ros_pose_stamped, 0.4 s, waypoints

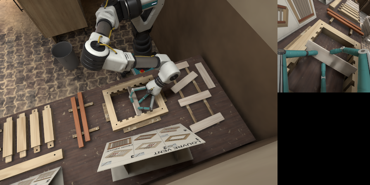R 530 -279 31, 2 -71 -70, -100 3 -6, 46, tips 0 -28 179, 27 14 180, -27 14 180. Base. Camera 891 -364 930, -43 14 -89, 40 91 -5
pose: {position: {x: 0.5302, y: -0.2786, z: 0.0306}, orientation: {x: 0.633, y: -0.671, z: 0.288, w: 0.257}}
gripper: {position: 0.0462}
thumb: {thumb_x: 0.0000, thumb_y: -0.0284, thumb_z: 0.1795}
index: {index_x: 0.0268, index_y: 0.0141, index_z: 0.1799}
middle: {middle_x: -0.0266, middle_y: 0.0137, middle_z: 0.1795}
base: {forward: 0.0000, left: 0.0000, turn_left: 0.000}

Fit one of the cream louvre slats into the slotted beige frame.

pose: {position: {x: 0.5306, y: -0.2738, z: 0.0314}, orientation: {x: 0.634, y: -0.671, z: 0.288, w: 0.257}}
gripper: {position: 0.0426}
thumb: {thumb_x: 0.0000, thumb_y: -0.0309, thumb_z: 0.1810}
index: {index_x: 0.0248, index_y: 0.0140, index_z: 0.1804}
middle: {middle_x: -0.0246, middle_y: 0.0143, middle_z: 0.1800}
base: {forward: 0.0000, left: 0.0002, turn_left: 0.000}
